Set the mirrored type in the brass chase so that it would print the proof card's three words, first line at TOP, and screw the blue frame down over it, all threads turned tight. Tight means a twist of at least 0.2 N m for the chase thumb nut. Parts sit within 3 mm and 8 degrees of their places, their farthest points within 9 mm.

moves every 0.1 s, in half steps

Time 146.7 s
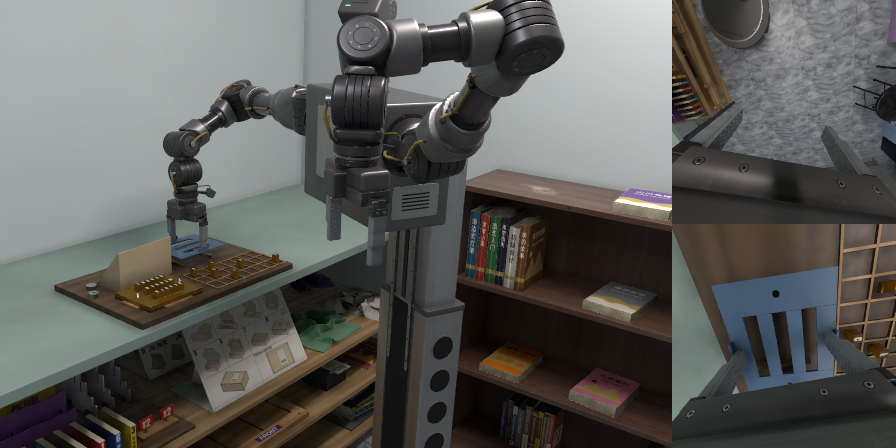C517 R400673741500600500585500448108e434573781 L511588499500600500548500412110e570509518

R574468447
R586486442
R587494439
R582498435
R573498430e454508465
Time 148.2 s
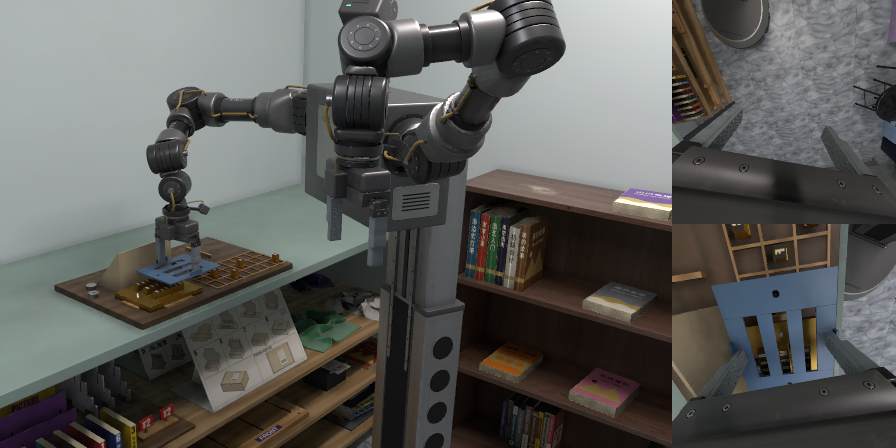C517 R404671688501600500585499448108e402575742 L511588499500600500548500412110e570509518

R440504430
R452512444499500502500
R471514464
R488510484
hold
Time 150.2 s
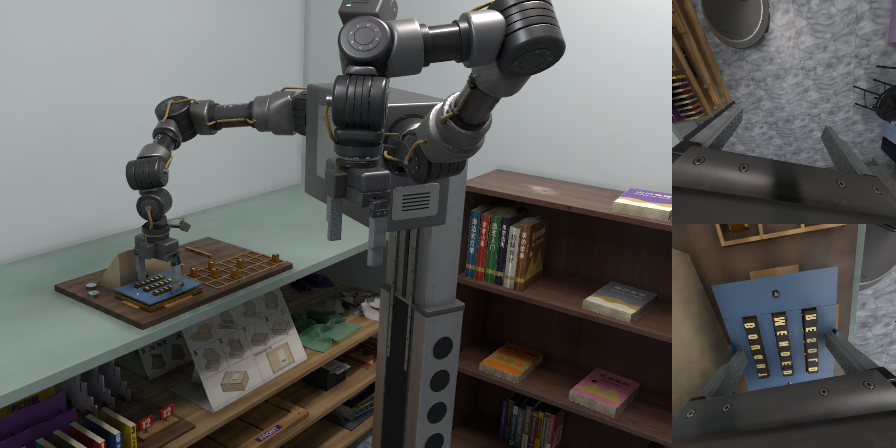C517 R394679676501600501585500448108e398580728 L511588499500600500548500412110e570509518

R502508501
R502506501
R502504501
R502502501500500500500
hold
hold
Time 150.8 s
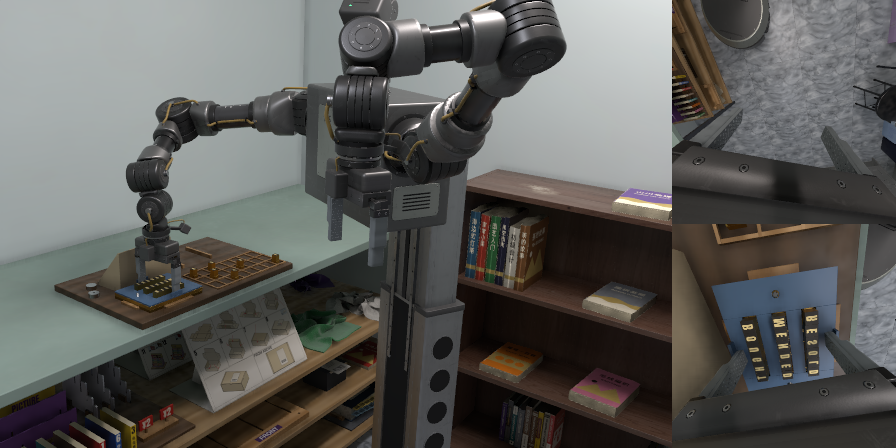C517 R394680676501600500585499448108e398581728 L511588498500600500548500412110e570509518

R500502500500500500492
hold
R500502500500500500492
R502502501
R499490498
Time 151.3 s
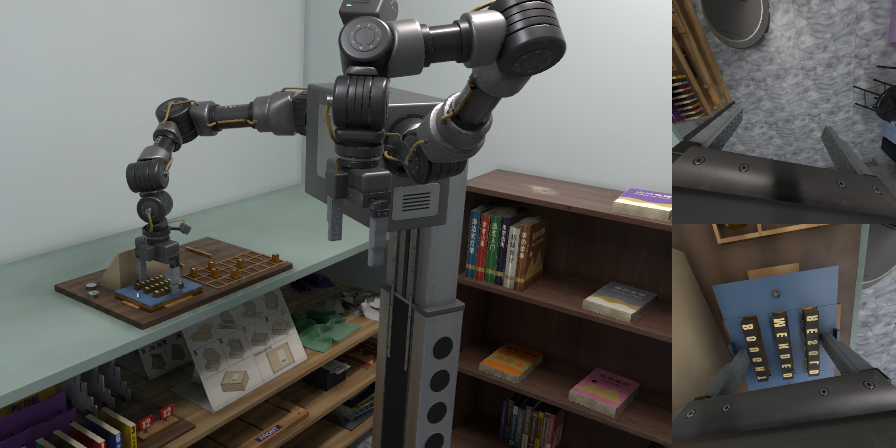C517 R394680676500600501585500448100e398581728 L511588498500600500548500412110e570509518

R495466494500498500500
R480454477500474500500e491464481
R459464454500436500500e485466447
R444482435500404500460e483474426
R440494430500388500460e485484418
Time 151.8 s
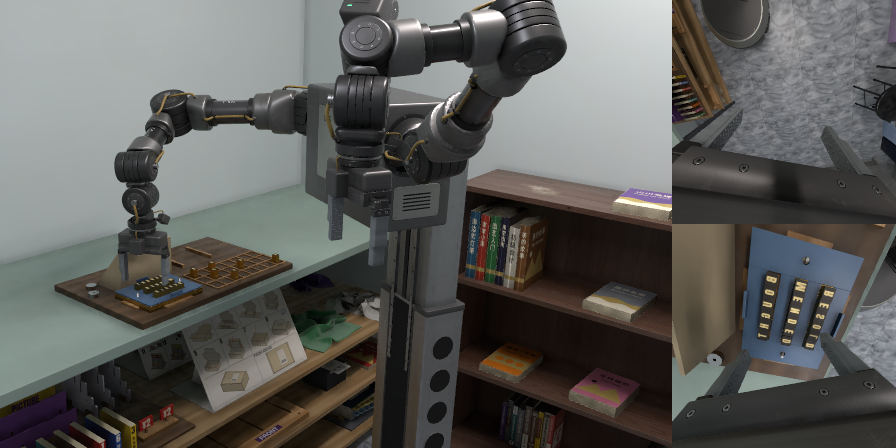C517 R386673667500600500600500491089e396575720 L511588499500600500548500412110e570509518

R439498432500382500460e489486417
R441500434500380500460e493484412
R436498441500380500467e497480411
R431498450499380502500e500484418
R427498478498380501500e502488446
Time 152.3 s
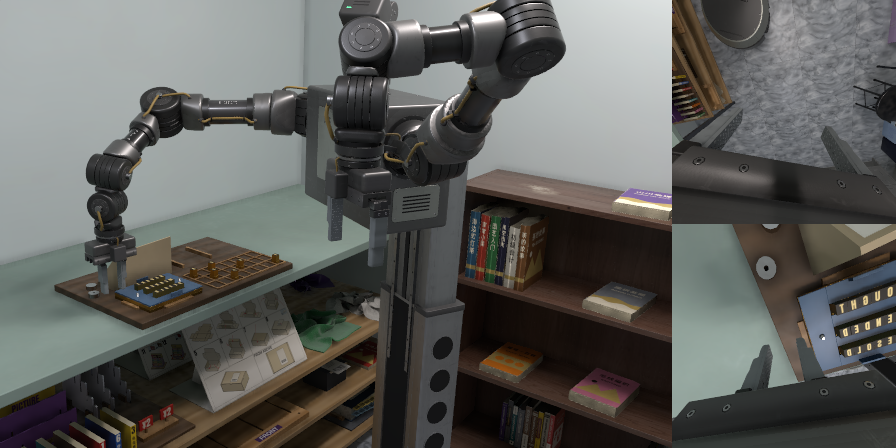C517 R372673653500600501569499572034e394571699 L511588499500600500548500412110e570509519

R429498514498380499500e502498480
R437504550500382500500e501506511
R449504572500382500500e498510535
R458506577498390501500e496512549
R463514574498406499500e498520541
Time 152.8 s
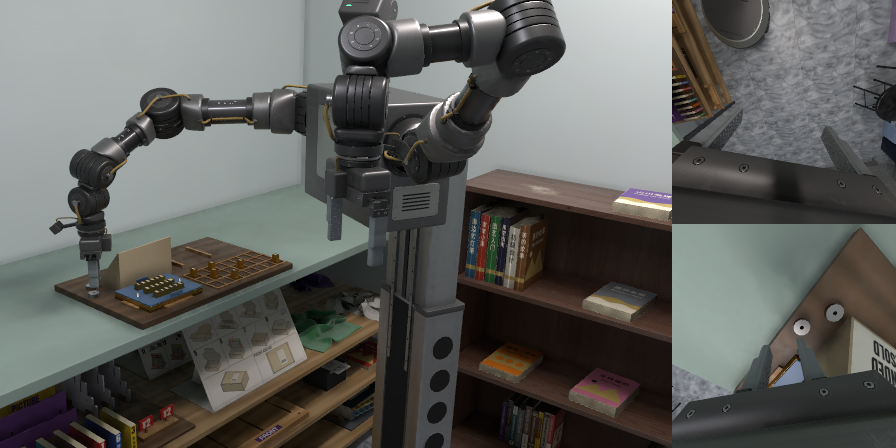C517 R357674663501600500478500598034e394572701 L511588499500600500548500412110e570509518

R473520556500434500500e502522528
R484520533e502522513
R495514511499490502500e498512506
Re499504504
R500502500
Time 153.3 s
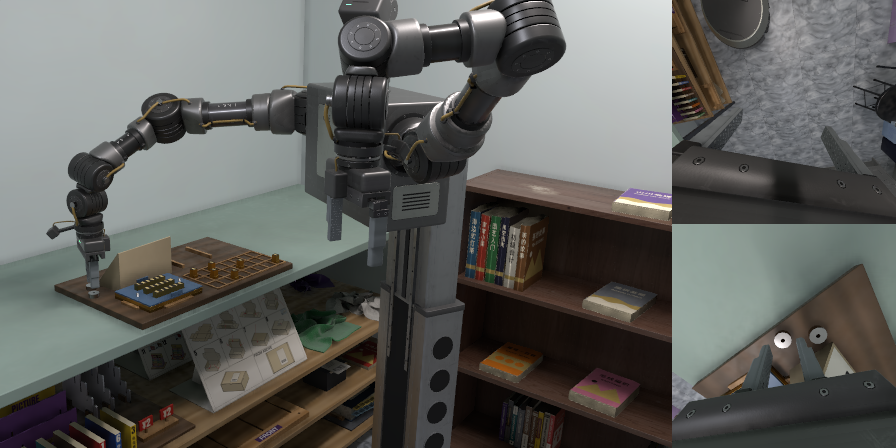C517 R353677671500600500451500587034e394575705 L511588498500600500548500412110e570508518

R500500500500500500500
hold
hold
R502516499
R503532497
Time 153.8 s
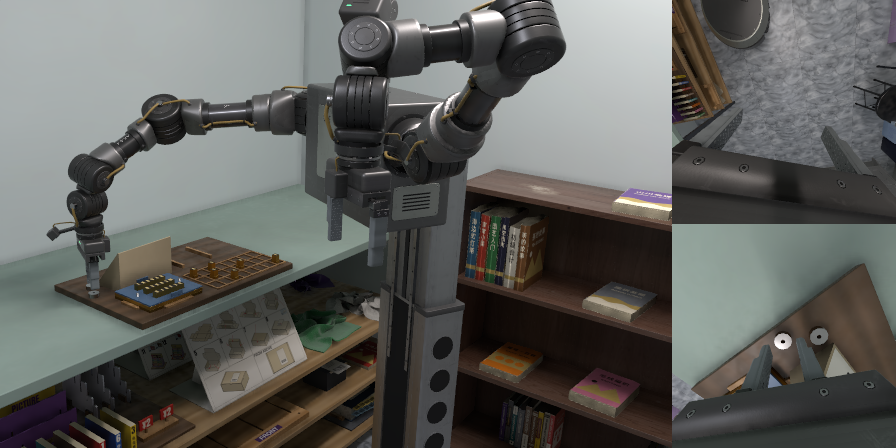C517 R353678671500600500451500587034e394576705 L511588498500600500548500412110e570509518

R502538499
R500530500
R500518500
R500508500500500500465
hold
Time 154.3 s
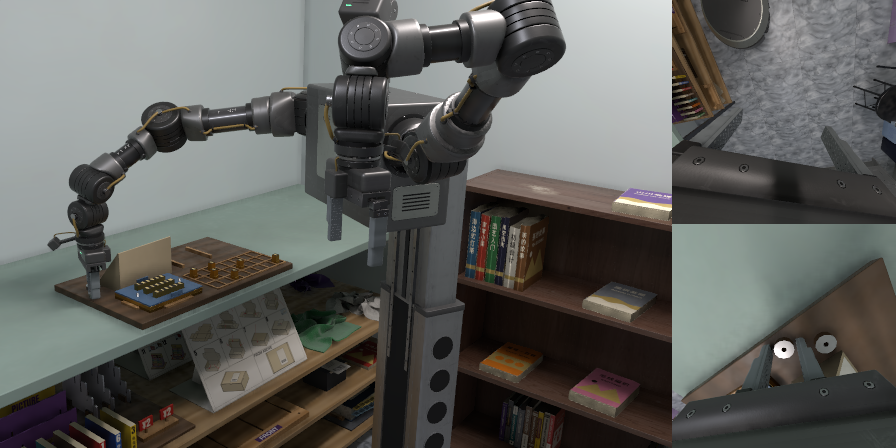C517 R354684671500600500451500587034e395581702 L511588498500600500548500412110e570509518

hold
hold
R500496500
R502474499500496500500
R511452497500484500500
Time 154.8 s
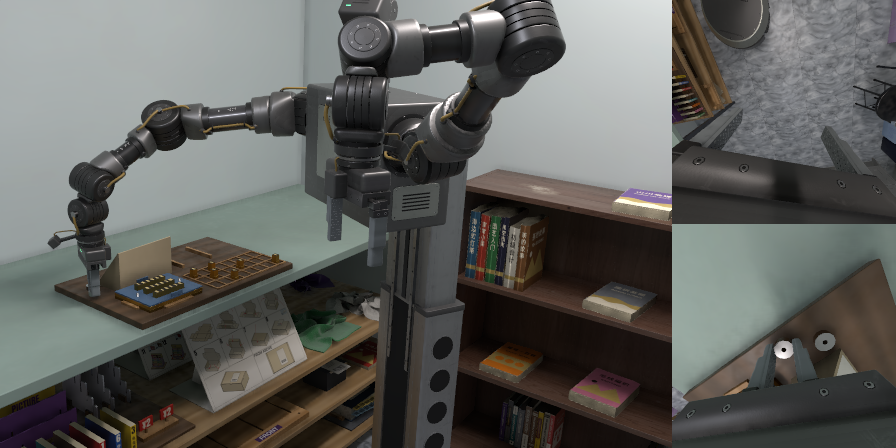C517 R354682671500600500449500586024e395580703 L511588498500600500548500412110e570509518

R541446489500448500500
R575458481500412500500
R595476474500388500500e499462531
R600488472500384500500e500474521
R596500473501392498500e500490508
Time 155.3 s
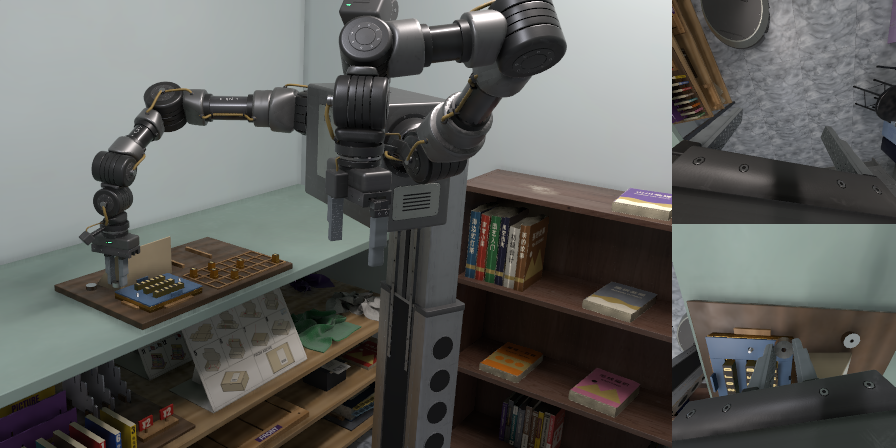C517 R371675666499600500406499535024e394569710 L511588499500600500548500412110e570509518

R587502476501408498500e499500504
R560504482501442498500e498508499
R534506490
R514504496
R504500499498500499500
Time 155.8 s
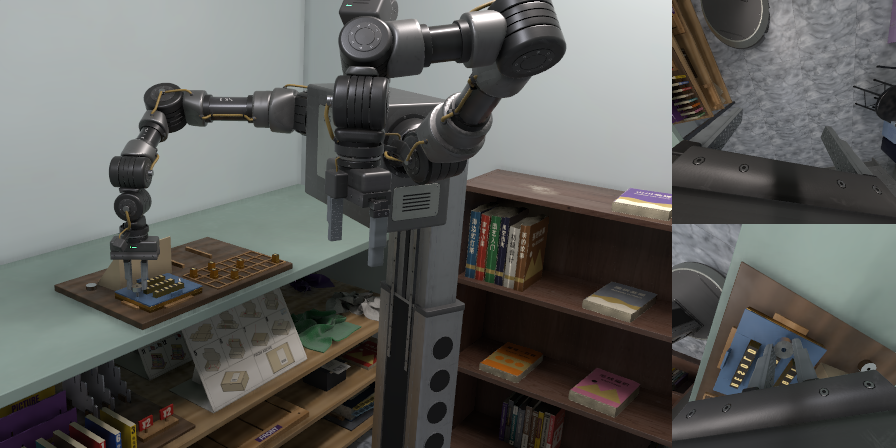C517 R384675662500600500400500491024e394570710 L511588498500600500548500412110e570509518

R500500500
hold
hold
R500502500
R499506502
R499510502
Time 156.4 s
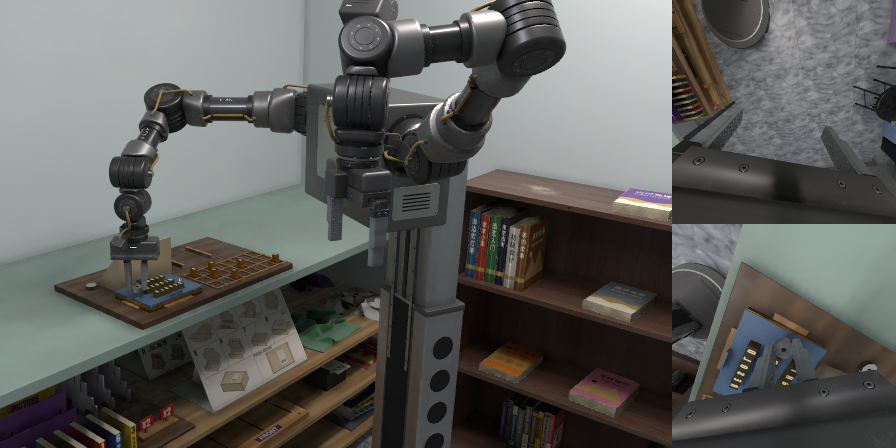C517 R384676662500600500400500491024e394570711 L511588498500600500548500412110e570509518

R499512502
R502514501
R502512501
R500510500
R500500500
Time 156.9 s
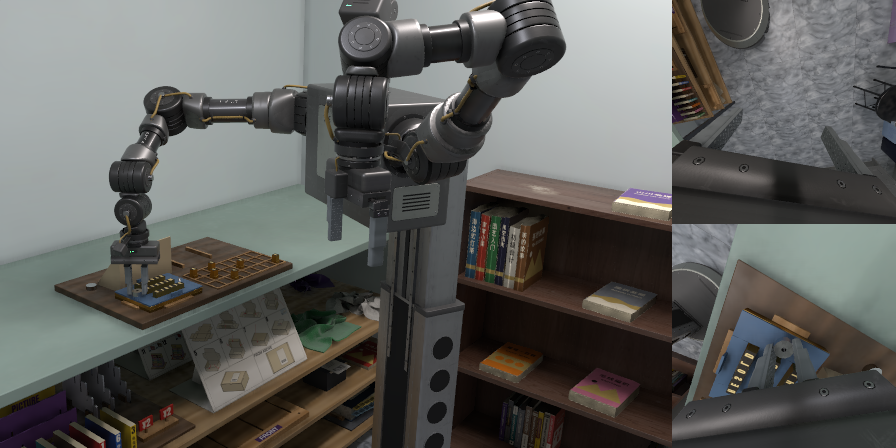C517 R384679662500600500400500491024e394572710 L511588498500600500548500412110e570509518

hold
hold
hold
hold
hold
R500500500500544500509
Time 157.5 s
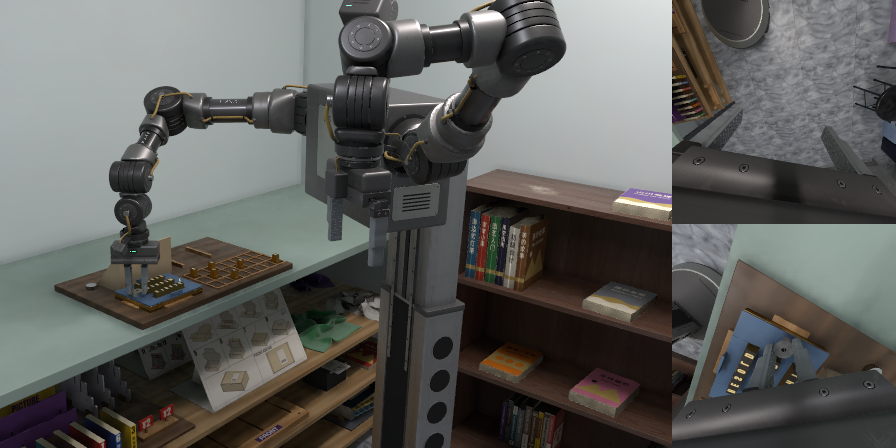C517 R384679662500600500400500491024e394572710 L511588498500600500548500412110e570509518

R500500500500586500500
R500500500500614500500
R500500500500616500500
R500500500500618500500
R499500502500616500500e501516504
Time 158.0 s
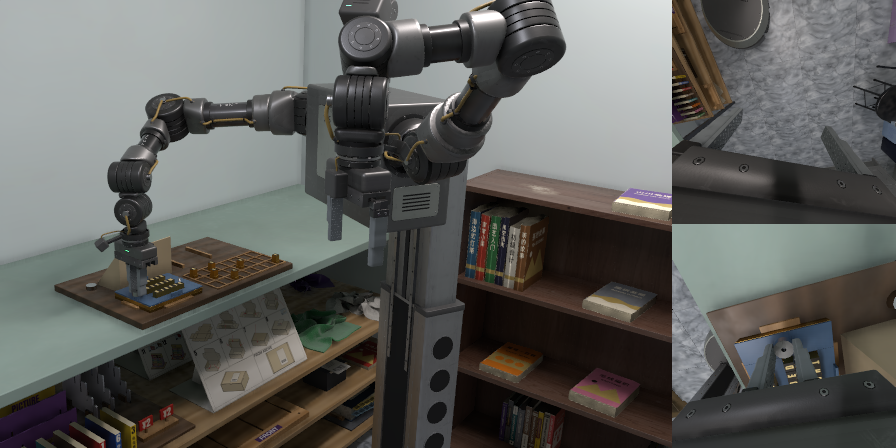C517 R384679662500600500427500569024e395577713 L511588498500600500548500412110e570509518

R499500502500616500500
R499500502500602500510
R499500502500528500508
R499500502500444500500
R500500500500390500500
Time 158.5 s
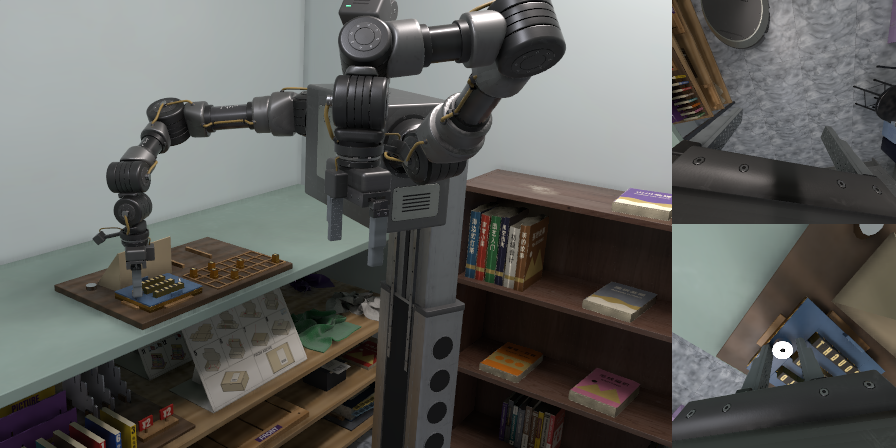C517 R384679663500600500463500593032e395579714 L511588499500600500548500412110e570509518

R501502498500378500500e496476484
R501502498500376500500
R501502498500376500500
R500502500500376500500
R499502502500392500491
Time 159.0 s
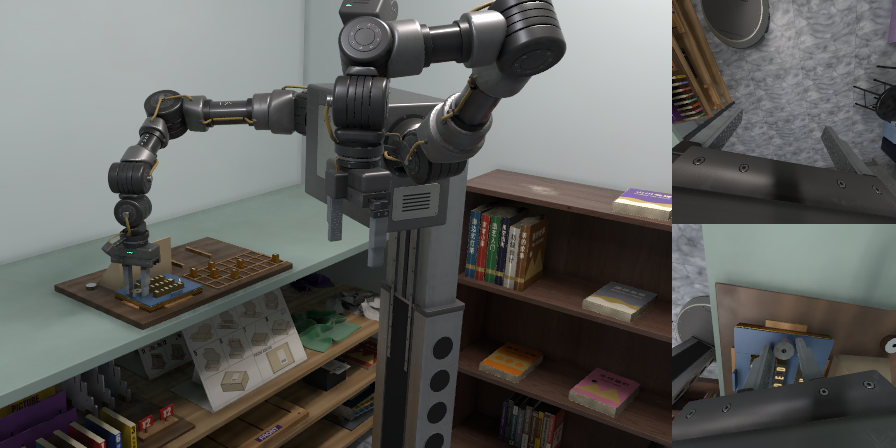C517 R384679662500600500403500526032e395574711 L511588498500600500548500412110e570509518

R499500502500468500500
R500500500500554500500
R500500500500610500500e502514509
R500500500500624500500
R500500500500624500500
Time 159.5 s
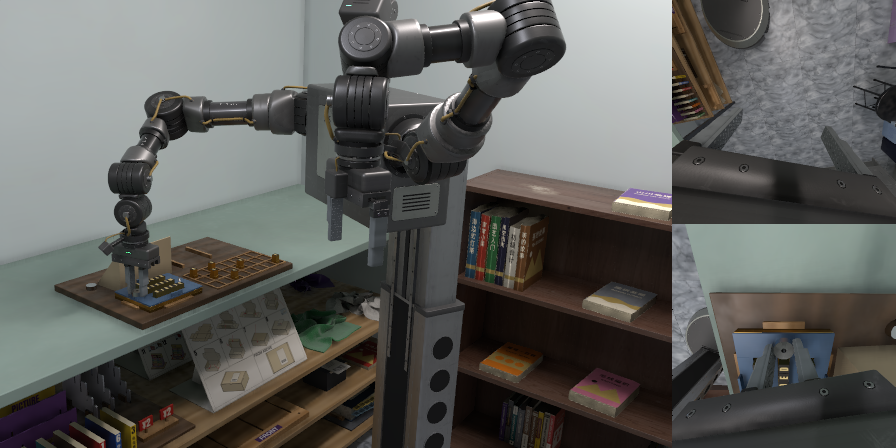C517 R384679662500600500413500549025e395575711 L511588499500600500548500412110e570509518

R500500500500624500500
R498500499499622502500
R498500499499610502507
R498500501500532500500
R499500502500446500500e499486498
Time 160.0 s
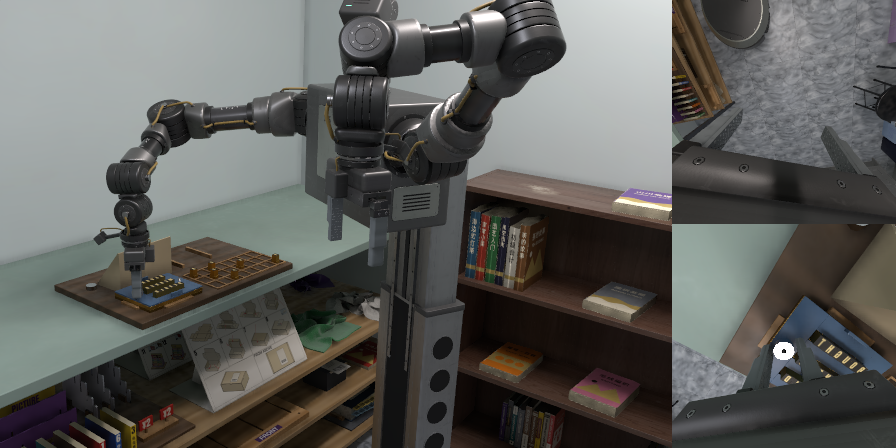C517 R384679662500600500478500597032e395580714 L511588499500600500548500412110e570509518

R500500500500390500500
R501498498500378500500
R502500501500376500500
R502498501500374500500
R500500500500374500500e498474487
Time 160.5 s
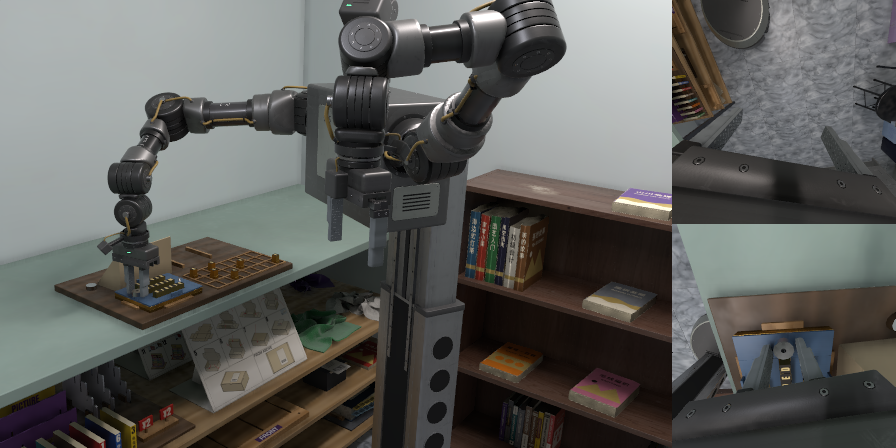C517 R384679662500600500411500546032e395575712 L511588498500600500548500412110e570509518

R498500499500392500491
R500500500500468500500
R500498500500554500500
R500498500500608500500
R500498500500624500500
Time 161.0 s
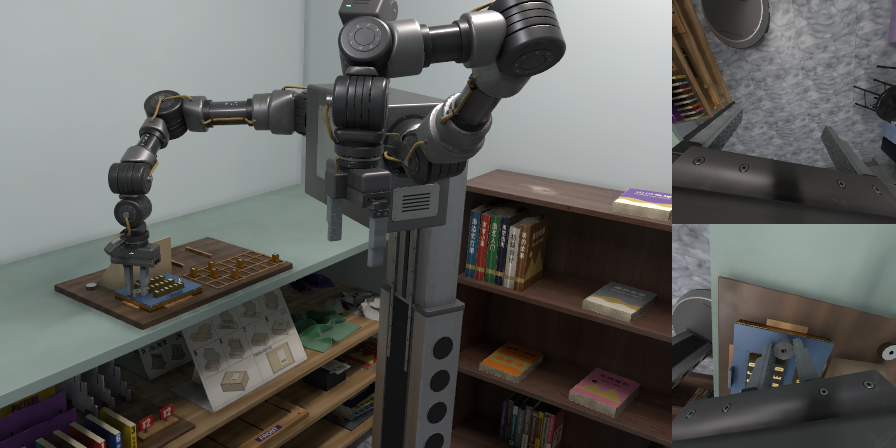C517 R384679662500600500404500528026e395575711 L511588498500600500548500412110e570509518

R500498500500626500500e503518511
R500498500500626500500
R500498500500624500500
R500498500500608500507
R499498502499532502500
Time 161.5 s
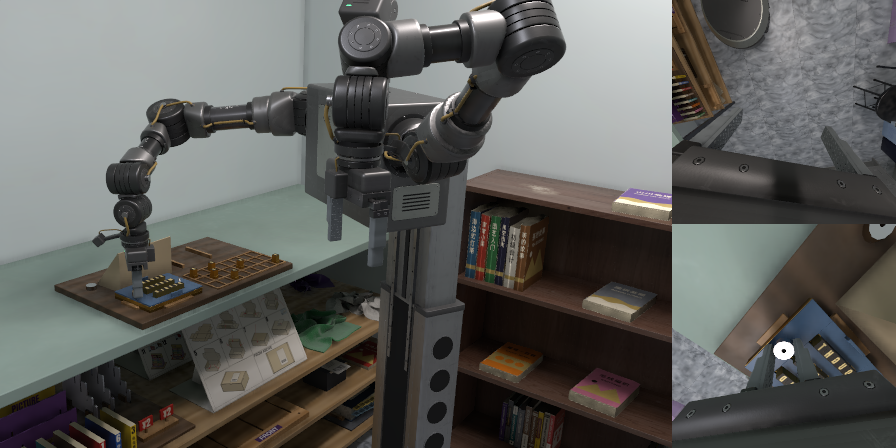C517 R384679662501600500474500597026e395580714 L511588498500600500548500412110e570509518

R499498502499446502500e497486495
R500500500500390500500
R501500498500376500500
R500500500500376500500
R502500501500378500500e497478489
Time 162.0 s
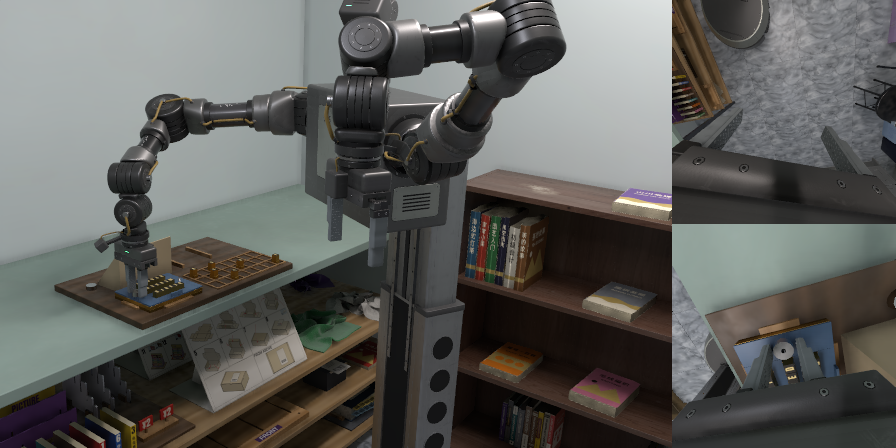C517 R384679662500600500416500554033e395576712 L511588498500600500548500412110e570509518

R500500500500378500500
R500500500500392500490
R500500500500468500500
R500500500500554500500
R499500502500610500500e502516509
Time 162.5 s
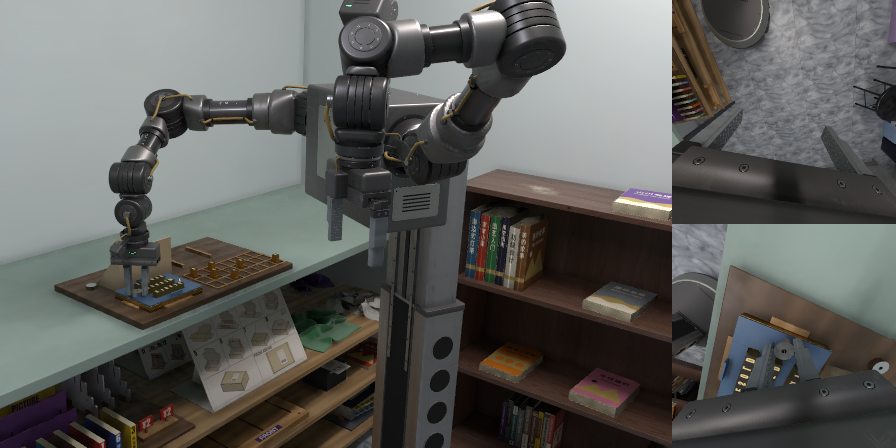C517 R384679662500600500400500510026e395574711 L511588498500600500548500412110e570509518

R499500502500622500500
R500500500500624500500
R500500500500624500500
R500500500500624500500
R499500502500610500508e502514507
